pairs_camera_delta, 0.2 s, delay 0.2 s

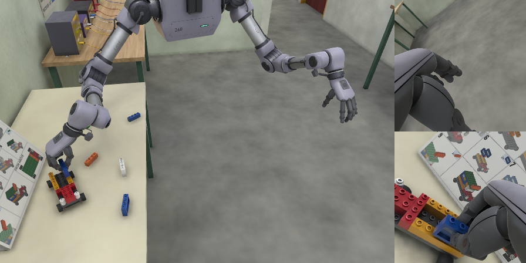R -480 131 1073, -5 81 58, -84 28 -47, 0, tips 15 39 123, 21 50 125, 5 51 124, -12 43 56, -28 40 50. L 568 -81 1241, 0 78 62, -39 -57 72, 96, tips 15 12 123, 26 -105 124, 5 -106 125, -16 -106 122, -40 -102 103. Base. Camera 846, 0 -78 -62

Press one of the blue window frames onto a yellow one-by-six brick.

R: position x=+0 y=-3 z=-2 rotation rx=+0.1 ry=+0.1 rz=+0.0 grip=+1 thumb thumb_x=+4 thumb_y=+27 thumb_z=-12 index index_x=-1 index_y=-17 index_z=-8 middle middle_x=+0 middle_y=-10 middle_z=-5 ring ring_x=+0 ring_y=+0 ring_z=+0 little little_x=+0 little_y=-1 little_z=+0 | L: position x=+0 y=+0 z=+0 | base forward=+0 left=+0 turn_left=+0.0
